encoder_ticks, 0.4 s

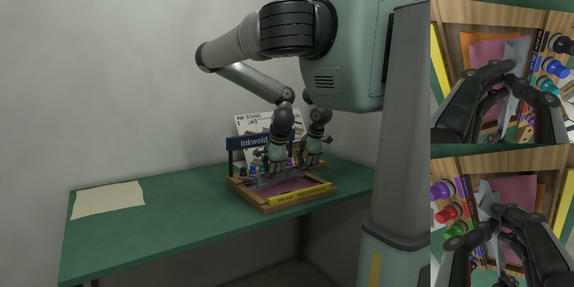R joints 86 19 -126 129 -66 -42 16, 358 -108 100, 30 1 -95, -95 0 -30, 0, tips 0 -13 143, 23 -6 143, 0 4 147, -23 -6 144. L joints 87 9 -125 124 -69 -38 24, 360 60 99, 30 0 -95, 95 -1 30, 0, tips 0 12 143, 23 7 143, 0 -4 148, -23 6 144. Torso joints 852. Base. Camera -440 644 490, 88 -40 -26, -42 -91 -3
3031,2267,609,3511,1299,1566,2234,0,0,-13,143,23,-6,143,0,4,147,-23,-6,144,3034,2148,626,3456,1268,1612,2316,0,0,12,143,23,7,143,0,-4,148,-23,6,144,852,0,0,2048

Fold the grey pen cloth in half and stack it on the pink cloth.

2989,2235,583,3515,1280,1499,2288,0,0,-3,139,23,-6,143,0,-7,142,-23,-7,143,2996,2108,596,3460,1238,1550,2388,0,0,4,140,23,7,143,0,6,143,-23,8,143,852,0,0,2048
